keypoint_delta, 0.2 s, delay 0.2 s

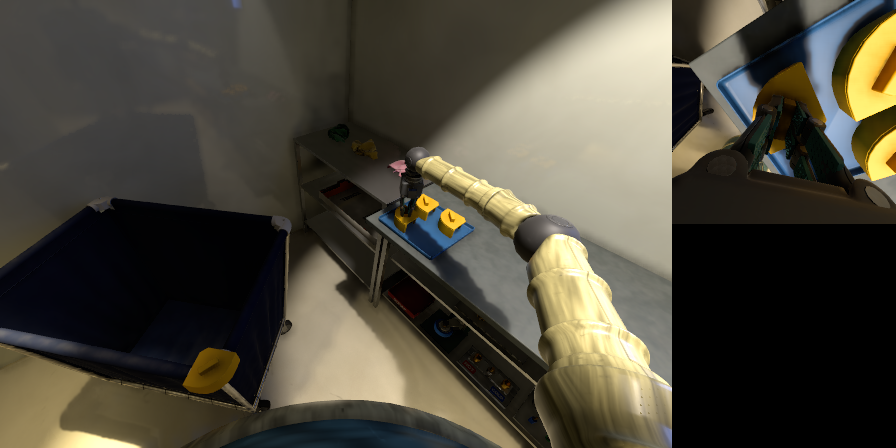R 288 693 856, 0 100 0, 99 0 -13, 15. Base. Head -5 42. Camera 767, 0 67 74, 100 0 0

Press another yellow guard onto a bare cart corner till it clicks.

R499500500514499499484499503 B500500500 E500500
